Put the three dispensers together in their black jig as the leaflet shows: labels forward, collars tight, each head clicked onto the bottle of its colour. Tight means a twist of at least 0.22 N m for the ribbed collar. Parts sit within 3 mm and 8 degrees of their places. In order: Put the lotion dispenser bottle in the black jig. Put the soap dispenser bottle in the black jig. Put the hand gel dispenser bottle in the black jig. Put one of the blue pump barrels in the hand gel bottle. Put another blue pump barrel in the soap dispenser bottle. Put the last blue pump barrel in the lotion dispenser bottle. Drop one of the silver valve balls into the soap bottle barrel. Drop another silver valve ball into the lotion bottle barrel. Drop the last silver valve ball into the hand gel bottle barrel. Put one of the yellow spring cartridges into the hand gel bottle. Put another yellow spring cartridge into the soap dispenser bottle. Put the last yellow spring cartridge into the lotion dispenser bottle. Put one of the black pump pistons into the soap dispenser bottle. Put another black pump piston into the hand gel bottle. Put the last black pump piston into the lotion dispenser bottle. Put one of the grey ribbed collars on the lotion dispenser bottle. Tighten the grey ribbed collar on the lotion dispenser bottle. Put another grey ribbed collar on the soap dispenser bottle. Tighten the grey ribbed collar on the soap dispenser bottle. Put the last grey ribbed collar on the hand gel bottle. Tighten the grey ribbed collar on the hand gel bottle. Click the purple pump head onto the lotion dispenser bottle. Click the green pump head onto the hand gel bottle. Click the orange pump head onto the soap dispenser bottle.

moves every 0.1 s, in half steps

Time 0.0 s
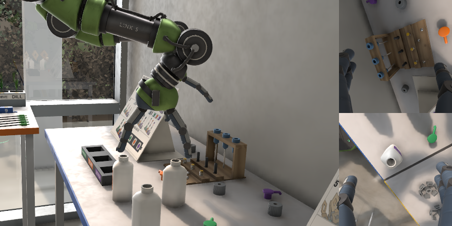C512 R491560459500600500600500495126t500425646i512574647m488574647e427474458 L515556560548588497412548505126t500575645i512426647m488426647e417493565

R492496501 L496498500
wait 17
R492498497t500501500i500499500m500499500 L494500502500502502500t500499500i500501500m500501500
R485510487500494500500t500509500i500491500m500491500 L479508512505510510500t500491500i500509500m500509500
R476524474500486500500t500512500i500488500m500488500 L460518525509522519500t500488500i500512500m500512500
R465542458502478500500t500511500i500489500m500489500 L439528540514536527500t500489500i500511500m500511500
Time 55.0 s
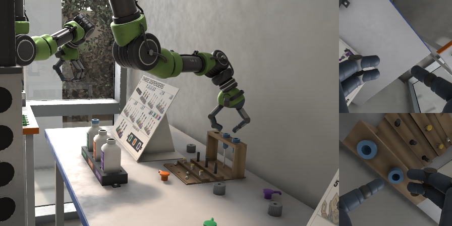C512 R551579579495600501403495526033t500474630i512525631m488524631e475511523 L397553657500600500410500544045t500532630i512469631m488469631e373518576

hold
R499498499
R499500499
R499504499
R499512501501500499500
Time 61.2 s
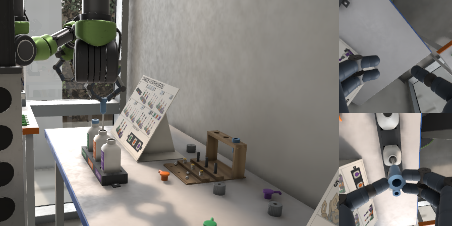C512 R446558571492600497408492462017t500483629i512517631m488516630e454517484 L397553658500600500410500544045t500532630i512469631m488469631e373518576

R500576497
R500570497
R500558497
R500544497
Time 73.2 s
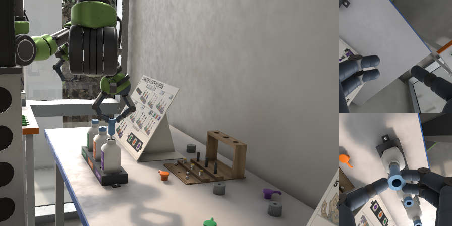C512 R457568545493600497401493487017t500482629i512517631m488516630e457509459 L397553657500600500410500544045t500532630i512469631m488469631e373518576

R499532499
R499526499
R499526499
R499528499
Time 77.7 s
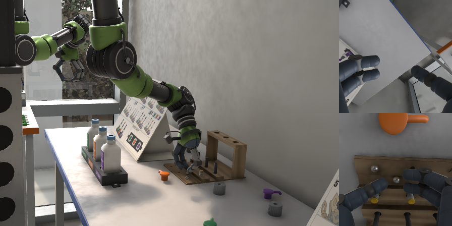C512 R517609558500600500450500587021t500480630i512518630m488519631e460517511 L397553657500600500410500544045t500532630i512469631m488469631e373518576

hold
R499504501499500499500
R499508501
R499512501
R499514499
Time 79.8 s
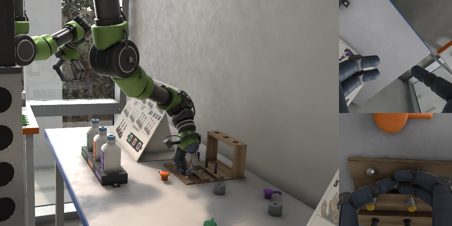C512 R517612558501600500450501587002t500489628i512507630m488510631e461516513 L397553657500600500410500544045t500532630i512469631m488469631e373518576

R497484497
R499478499
R499480499
hold
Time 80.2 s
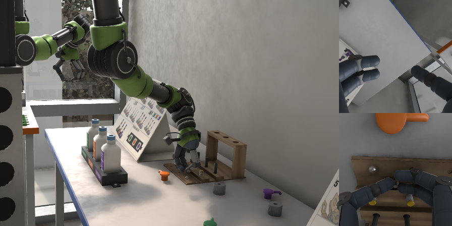C512 R516610558501600500450501586002t500489629i512507630m488510631e460517511 L397553658500600500410500544045t500532630i512469631m488469631e373518576

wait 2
R500498497
hold
R497498500500504500500
R483494506501522501500
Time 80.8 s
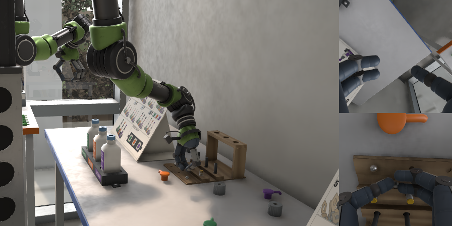C512 R517609558500600500450501587002t500489629i512507630m488510631e460517511 L397553658500600500410500544045t500532630i512469631m488469631e373518576

R467488515506542503500
R447480524509562503500
R432476529509572503500
R416472531511576502500
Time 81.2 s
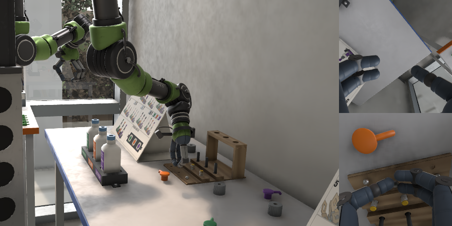C512 R509606562500600503479497598002t500489629i512507630m488510631e459517511 L397553657500600500410500544045t500532630i512469631m488469631e373518576

R404468533513578501500
R395462531515578498500
R392456531520578496500
R391448526523576496500
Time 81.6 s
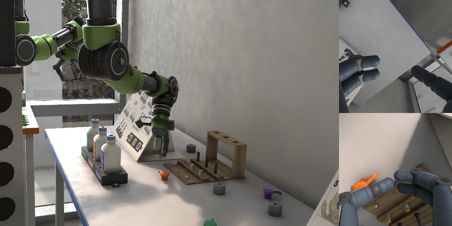C512 R492600568506599511524488596002t500489629i512507630m488510631e454518506 L397553658500600500410500544045t500532630i512469631m488469631e373518576

R390440524523576499500
R393432518520576502500
R399424515516578507500
R404420509509578511500
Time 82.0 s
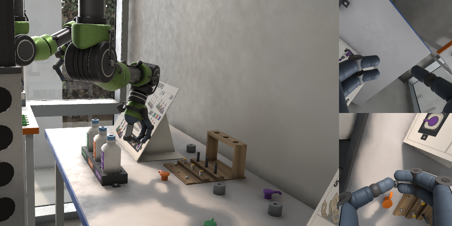C512 R475589572514597518563477575002t500489629i512507630m488510631e449518495 L397553657500600500410500544045t500532630i512469631m488469631e373518576

R408418507503578517500
R412424503495576520500
R417430501491574522500
R419446499488568524500
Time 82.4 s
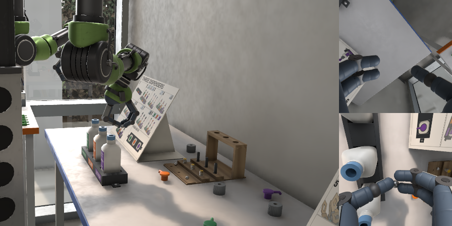C512 R460576573512599511590485540002t500489629i512507630m488510631e448518490 L397553658500600500410500544045t500532630i512469631m488469631e373518576

R423460497487564523500
R433474495488556522500
R443482493489548517500
R464490494493532510500
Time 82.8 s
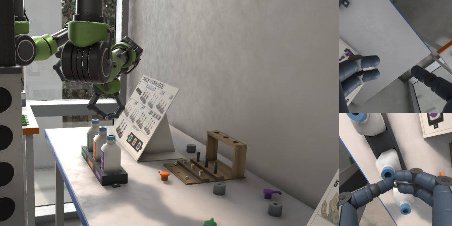C512 R449571572503600502599496510002t500489629i512507630m488510631e448517488 L397553658500600500410500544045t500532630i512469631m488469631e373518576

hold
hold
hold
R499500499501500501500
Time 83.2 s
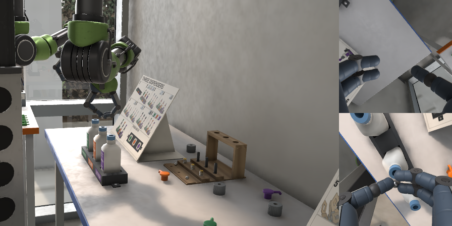C512 R446570572500600500600500500002t500489629i512507630m488510631e448517487 L397553658500600500410500544045t500532630i512469631m488469631e373518576

hold
hold
R497510497
R498520496
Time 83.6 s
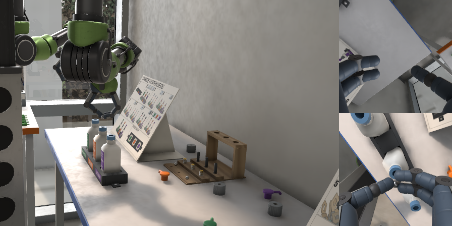C512 R446571572500600500600500500002t500489629i512507630m488510631e448517487 L397553658500600500410500544045t500532630i512469631m488469631e373518576

R498526496
R500526497
R499522499
R499518499
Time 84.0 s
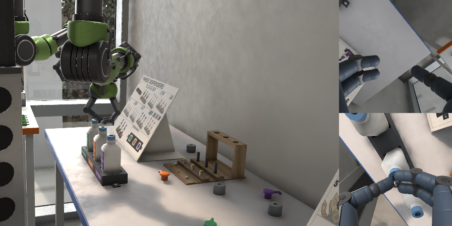C512 R446575572500600500600500500002t500489629i512507630m488510631e448517487 L397553658500600500410500544045t500532630i512469631m488469631e373518576

R499512499
R499508499t500502499m500498500
R499504499t500501500m500499500
R499502499t500499500i500501500m500501500
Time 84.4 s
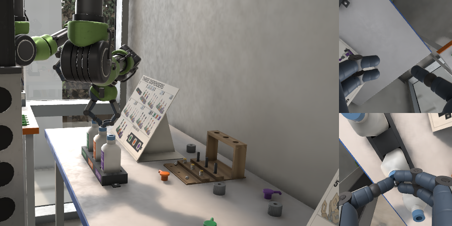C512 R446577572500600500600500500002t500490629i512507630m488510631e448517487 L397553658500600500410500544045t500532630i512469631m488469631e373518576

Rt500495500i500506500m500504499
Rt500492501i500510501m500508500
R500500497
Rm500504500
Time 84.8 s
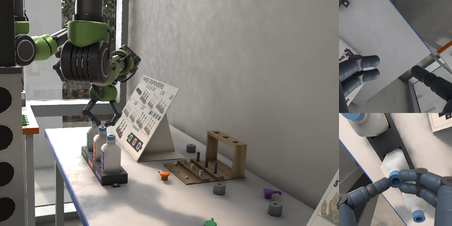C512 R446577572500600500600500500015t500483629i512515630m488516631e448517487 L397553658500600500410500544045t500532630i512469631m488469631e373518576

hold
hold
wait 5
R498492496
R501484496t500498500i500502500m500502500
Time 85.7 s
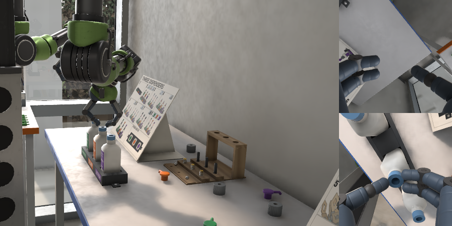C512 R446577572500600500600500500018t500482630i512517631m488517631e448517487 L397553658500600500410500544045t500532630i512469631m488469631e373518576

R517476491500510500500
R536474487500520500500
R559480481500534500500
R576492475500544500500
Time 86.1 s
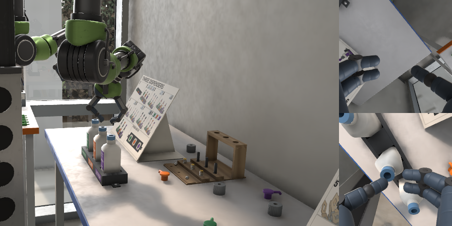C512 R451573570499600500600501490021t500480630i512519631m488519631e447517485 L397553658500600500410500544045t500532630i512469631m488469631e373518576

R589508469500552500500
R598524465499558499500
R605538464499562499500
R610550461498564496500
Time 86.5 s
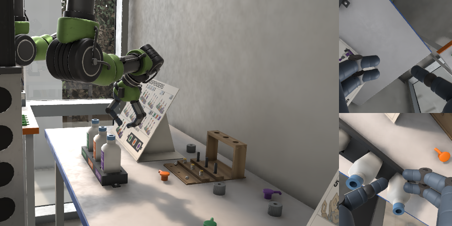C512 R467576565499600500591501459021t500480630i512519631m488519631e442516483 L397553657500600500410500544045t500532630i512469631m488469631e373518576

R612560459498566496500
R613566458498568496500
R612572459498568496500
R612574459498568496500
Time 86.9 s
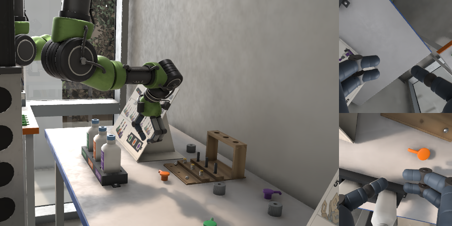C512 R484586559499600499572500431021t500480630i512519631m488519631e438516487 L397553657500600500410500544045t500532630i512469631m488469631e373518576

R606574460500566497500
R603572460500564497500
R595570463500558497500
R587564466498552496500
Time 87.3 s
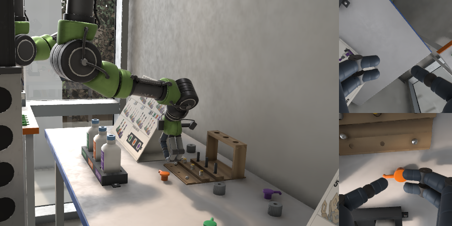C512 R504600552499600499537500407021t500480630i512519631m488519631e441517493 L397553658500600500410500544045t500532630i512469631m488469631e373518576

R573554472500544497500
R557544477500536497500
R535528486500524497500
hold
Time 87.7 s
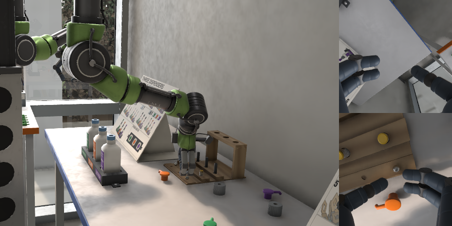C512 R515608548499600500515500401021t500480630i512519631m488519631e446518496 L397553657500600500410500544045t500532630i512469631m488469631e373518576

hold
R500500497
hold
hold
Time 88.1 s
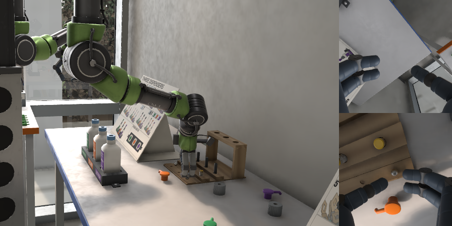C512 R515608548500600499513499401021t500480630i512519631m488519631e446518497 L397553657500600500410500544045t500532630i512469631m488469631e373518576

R500502500
R501508501
R501512501
R500516500
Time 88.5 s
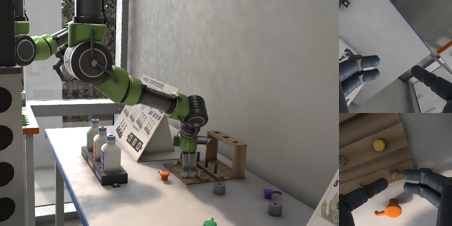C512 R515610548500600499513499401021t500480630i512519631m488519631e447518497 L397553657500600500410500544045t500532630i512469631m488469631e373518576

R499516499501500501500
R499512499t500504500i500496500m500496500
R499508499t500505500i500495500m500495500
R499506499t500505500i500495500m500495500
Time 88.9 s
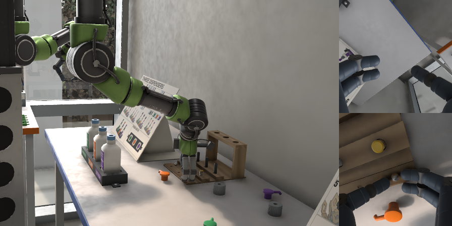C512 R516612548500600500513500401016t500483629i512516631m488516631e448518497 L397553657500600500410500544045t500532630i512469631m488469631e373518576

Rt500505500i500495500m500495500
Rt500504501i500495500m500495500
Rt500504501i500495500m500495500
Rt500504501i500495500m500495500
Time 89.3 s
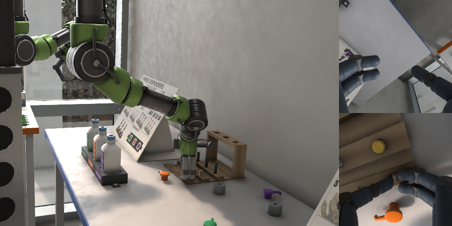C512 R516612549500600500513500401004t500489629i512511631m488510631e448518498 L397553657500600500410500544045t500532630i512469631m488469631e373518576

Rt500500501i500500499m500495500
Ri500498499m500499500
Rt500502499i500497498m500499499
Rt500502499
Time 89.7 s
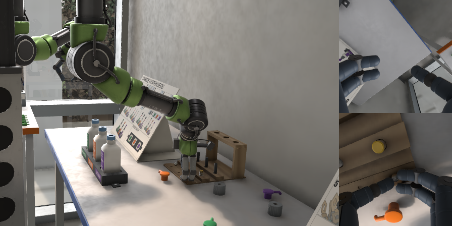C512 R516612548500600500513500401002t500490629i512511631m488507630e448518498 L397553658500600500410500544045t500532630i512469631m488469631e373518576

Ri500496498
hold
R497498497
R497490497
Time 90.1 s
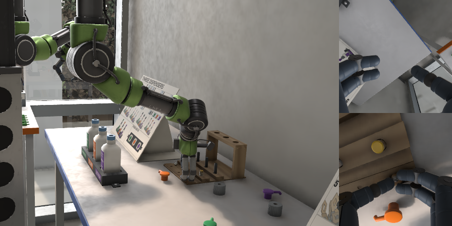C512 R516612548500600500513500401002t500490629i512510631m488507630e448518498 L397553657500600500410500544045t500532630i512469631m488469631e373518576

R499482499
R499478499
R490472499
R474462498
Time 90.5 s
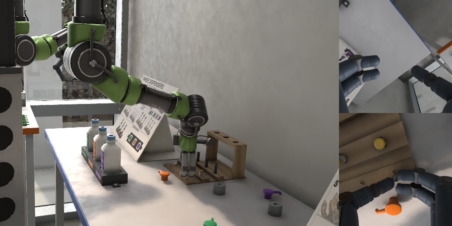C512 R515608548500600500513500401002t500490629i512511631m488507630e446518497 L397553657500600500410500544045t500532630i512469631m488469631e373518576

R453452500499500499500
R434444501499502499500
R417436501499502499500
R407430500499502499500
